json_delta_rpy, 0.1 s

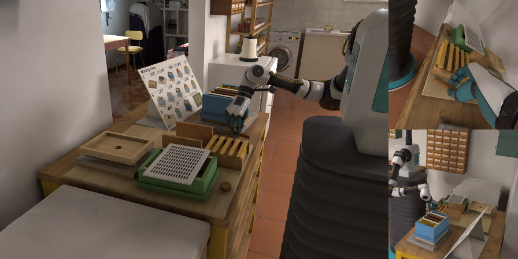R 378 -310 74, 1 -1 -100, 27 96 -1, 8, tips 15 36 124, 24 59 126, 6 59 125, -10 40 60, -21 39 55. Base. Camera 181 759 572, 31 -85 -42, -94 -34 1

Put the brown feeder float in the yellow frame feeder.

{"arm": {"position": {"x": 7.8, "y": -2.6, "z": 10.1}, "rotation": {"roll": -1.2, "pitch": -0.1, "yaw": -3.7}, "grip": 0.00, "ring": {"ring_x": 0.1, "ring_y": 0.5, "ring_z": -1.2}}}
